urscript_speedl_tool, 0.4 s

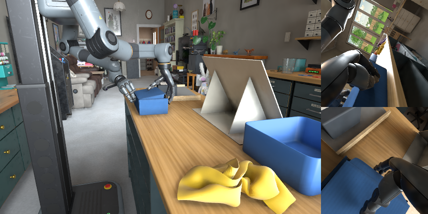R -12 223 1030, -55 82 -14, 80 57 20, 96, tips 17 -13 122, 29 106 123, 6 107 124, -18 107 121. L -145 241 984, 55 77 -33, -20 50 84, 0, tips 16 -45 122, 24 -51 125, 6 -47 123, -14 -43 57. Base. Camera 1096, 0 27 96, 100 1 0

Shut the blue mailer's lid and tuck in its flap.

speedl(in_tool([0.001, -0.039, -0.015, -0.41, 0.01, -0.01]), a=5) # right
rq_move(0) # right
set_thumb([0.000, 0.000, 0.000]) # right
set_index([0.000, 0.000, 0.000]) # right
set_middle([0.000, 0.000, 0.000]) # right
set_ring([0.000, 0.000, 0.000]) # right
speedl(in_tool([0.000, 0.000, 0.000, 0.00, 0.00, 0.00]), a=5) # left
rq_move(255) # left
set_thumb([0.000, 0.000, 0.000]) # left
set_index([0.000, 0.000, 0.000]) # left
set_middle([0.000, 0.000, 0.000]) # left
set_ring([0.000, 0.000, 0.000]) # left
set_base([0.000, 0.000, 0.000])
